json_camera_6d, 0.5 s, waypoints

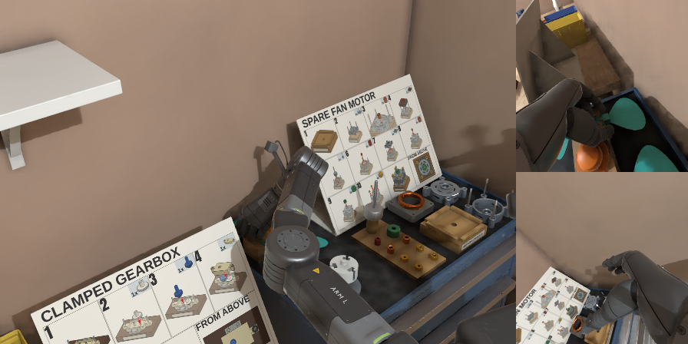R 618 -100 1085, -60 4 80, 73 -37 57, 96, tips 15 -12 123, 21 106 124, 4 106 125, -13 107 122, -28 104 102. L -19 139 1362, -20 64 74, 78 -35 52, 15, tips 15 -26 125, 15 -68 125, 6 -43 74, -10 -40 66, -22 -39 59. Base. Camera 886, -3 -85 -53
{"right": {"position": [0.618, -0.100, 1.085], "rotation": [-0.317, -0.928, -0.198, 0.732, -0.372, 0.571], "gripper": 0.096, "thumb": [0.015, -0.012, 0.123], "index": [0.021, 0.106, 0.124], "middle": [0.004, 0.106, 0.125], "ring": [-0.013, 0.107, 0.122], "little": [-0.028, 0.104, 0.102]}, "left": {"position": [-0.019, 0.139, 1.362], "rotation": [-0.594, -0.683, 0.426, 0.779, -0.355, 0.517], "gripper": 0.015, "thumb": [0.015, -0.026, 0.125], "index": [0.015, -0.068, 0.125], "middle": [0.006, -0.043, 0.074], "ring": [-0.010, -0.040, 0.066], "little": [-0.022, -0.039, 0.059]}, "base": [0.000, 0.000, 0.000]}

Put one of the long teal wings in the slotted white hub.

{"right": {"position": [0.618, -0.100, 1.085], "rotation": [-0.317, -0.927, -0.199, 0.732, -0.373, 0.571], "gripper": 0.096, "thumb": [0.015, -0.012, 0.123], "index": [0.021, 0.106, 0.124], "middle": [0.004, 0.106, 0.125], "ring": [-0.013, 0.107, 0.122], "little": [-0.028, 0.104, 0.102]}, "left": {"position": [-0.020, 0.140, 1.362], "rotation": [-0.594, -0.683, 0.426, 0.779, -0.355, 0.517], "gripper": 0.006, "thumb": [0.015, -0.033, 0.124], "index": [0.015, -0.062, 0.125], "middle": [0.006, -0.043, 0.074], "ring": [-0.010, -0.040, 0.066], "little": [-0.021, -0.039, 0.060]}, "base": [0.000, 0.000, 0.000]}
